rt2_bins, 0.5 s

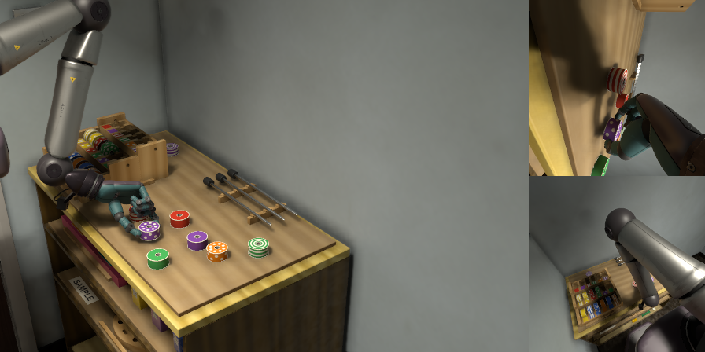R 394 -125 36, 17 -80 -57, 96 26 -7, 27, tips 15 17 124, 15 73 125, 7 44 70, -10 40 62, -21 39 56. Base. Camera -114 -1224 784, 54 70 -46, 79 -61 0

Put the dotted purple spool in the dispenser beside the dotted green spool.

0 137 162 160 171 126 130 222 128 128 128 128 128 128 128 128 126 128 129 126 127 129 127 128 128 128
